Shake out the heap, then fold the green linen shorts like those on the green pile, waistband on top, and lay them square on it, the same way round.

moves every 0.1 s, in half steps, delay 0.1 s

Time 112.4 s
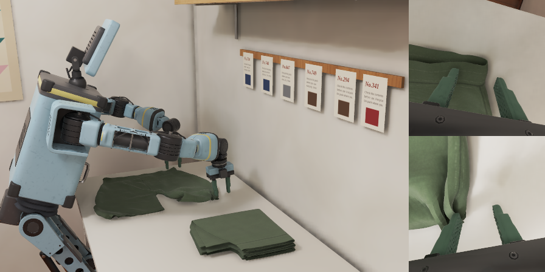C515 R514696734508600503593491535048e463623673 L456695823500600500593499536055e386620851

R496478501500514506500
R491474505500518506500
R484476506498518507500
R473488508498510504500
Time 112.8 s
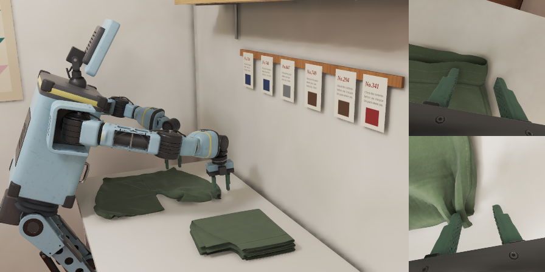C515 R513692734505600502596494526048e463621674 L456695823500600500593499536055e386620851

R464498508
R473510503
R490520501
R497526500
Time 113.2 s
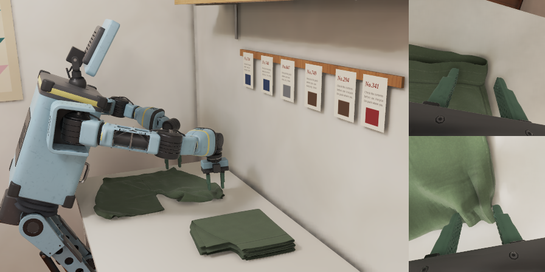C515 R507691735504600501597496522048e463621671 L456695823500600500593499536055e386620851

R500524500
R500514500
R500506500
hold
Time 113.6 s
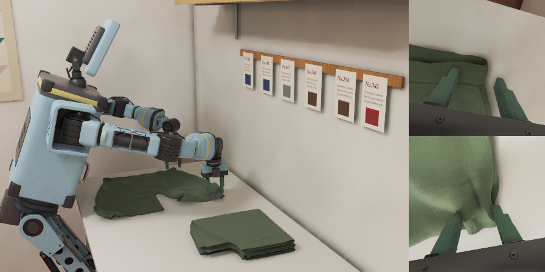C515 R507696736504600501597496522048e463623672 L456695823500600500593499536055e386620851

hold
L500502500
R500504500 L500506500
R500508500 L499508498
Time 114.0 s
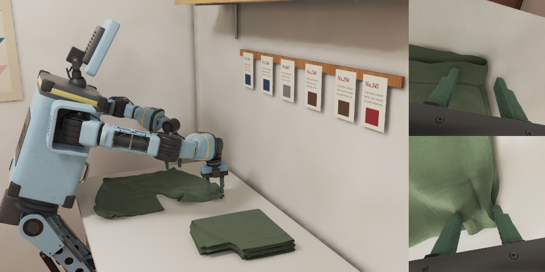C515 R507696735504600501597496522048e463623672 L456696823500600500593499536055e386620851

R500510500 L499510498
R500510500 L500512500
R500510500 L500512500
R500510500 L500510500498502501500
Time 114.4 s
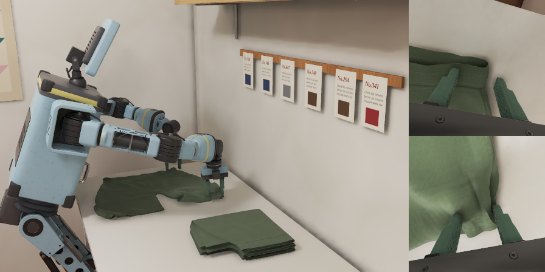C515 R507698735504600501597496522048e462624673 L456698823500600500593499536055e386621850

R500510500 L500510500
R500510500 L500510500
R500510500500502500500 L498510501
R500500500500500500500 L500500500
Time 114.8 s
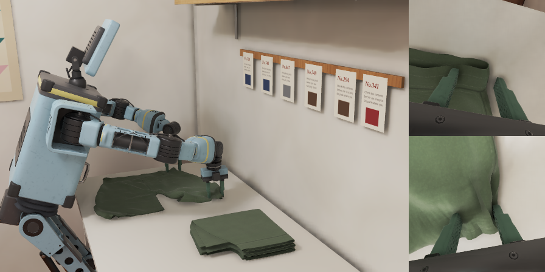C515 R507700736504600501597496522048e462625673 L456700823500600500594500535055e387622850

hold
R500500500500500500500
R500500500
hold
hold
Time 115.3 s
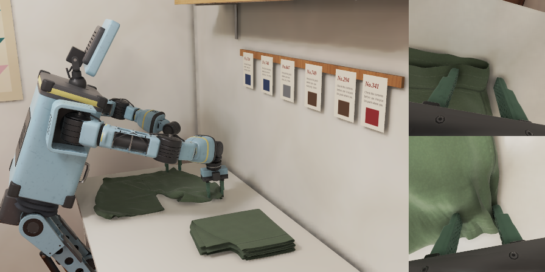C515 R506700735503600501598496522048e462625673 L455699823500600500594500535055e387622850

hold
R500502500 L498502501
R500504500 L498504501
hold
R500504500500500500491 L500504500501500502489
R502506499
hold
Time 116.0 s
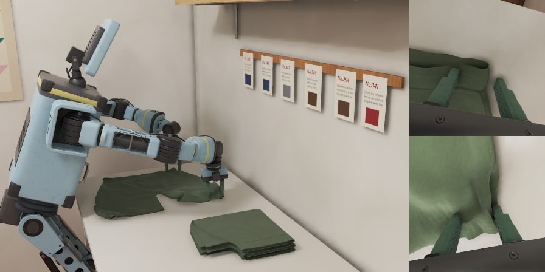C515 R506700736503600502597496522047e462625673 L455700823499600500594501535053e387622850

L501504502
R500506500498502501490 L501504502500500500489
hold
R500506500500500500500
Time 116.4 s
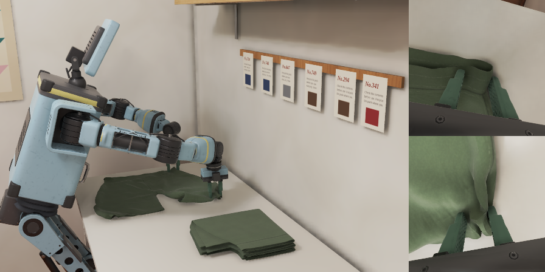C515 R506700735503600501598497522029e462625674 L455700823499600500594501535033e387622850

L501506502
R500506500500500500490 L501506502502500499490
hold
L501504502500500500497
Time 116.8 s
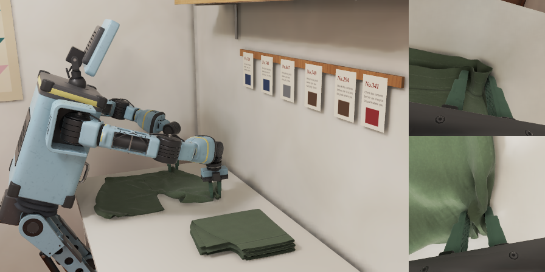C515 R506700735503600502598497522021e462625674 L455700823499600500594501535024e387622850

hold
R502506499500500500490 L501506502502500499490
hold
R500508500499500498494 L501504502500500500494
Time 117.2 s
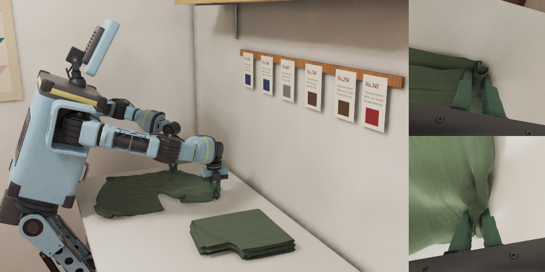C515 R507700735503600502598497522013e462625673 L455700823499600500594501535013e387622850

R500508500499500498494 L501504502500500500494
R500508500498500501495 L501506502
R500506500498500501495
hold
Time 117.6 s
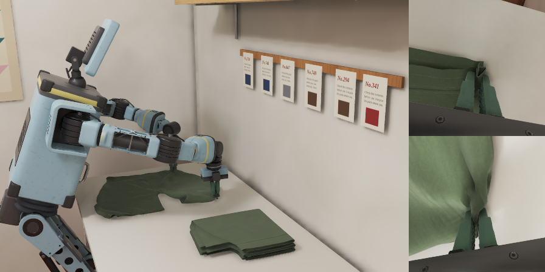C515 R507699736504600502598496522007e462625674 L455700823499600500594500535009e387622850

hold
hold
R500506497
hold
hold
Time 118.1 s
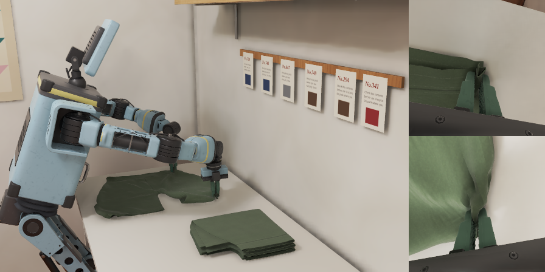C515 R507699736504600501598496522007e462625674 L455700823499600500594501535009e387622850

hold
L501504502
hold
hold
hold
L500506500
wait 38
R496494495498500504500 L497498500498500501500
R493480492498498507500 L494488500498500504500
R491462489496496511500 L492478497497500508500
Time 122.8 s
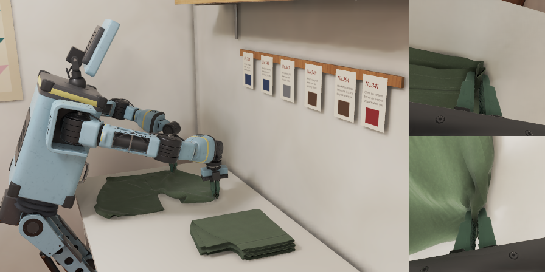C515 R506699735502600501598497522006e462625673 L455699823499600500594501535009e387622850

R485448486495496512500 L488468495495500510500
R481444485496496514500 L485466495498500510500
R480446483495496512500 L483468493498500510500
R478448484496496511500 L485470492497500508500
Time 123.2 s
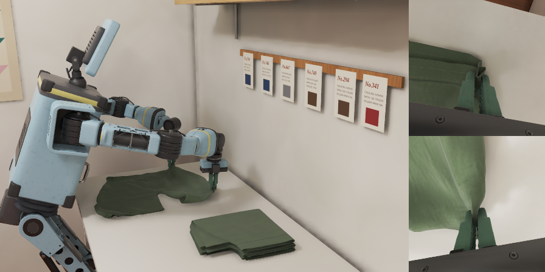C515 R503689733494600498597506524006e464620671 L453693822493600498593508535009e387620850

R478448484497498508500 L485472495497500505500
R477452483498498507500 L482474495497500505500
R476452484498500504500 L482474495
R476454484498500504500 L483474493
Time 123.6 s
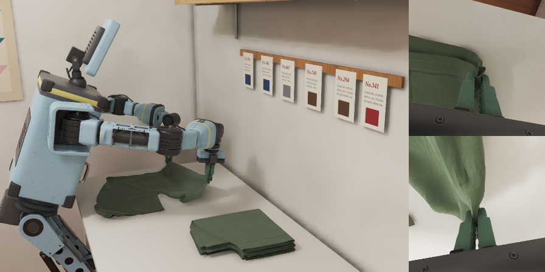C515 R499677729488599496596513527006e465615666 L449687820488599495593513535009e385617852

R476456484 L482474492
R471458483 L481476493
R469458482 L479478494
R466458482 L478480493e488484511
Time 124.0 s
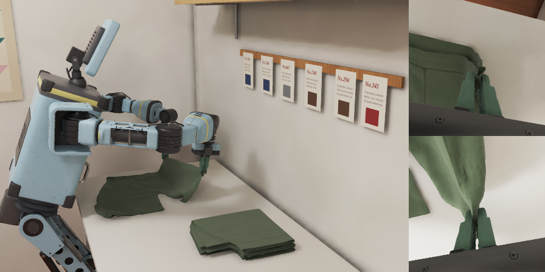C515 R493668726486599495595514526006e465611659 L445681819488599495593513535009e383615854

R464460481 L476480491
R463462479 L476480491
R460462479 L474480491
R459462480 L474482491
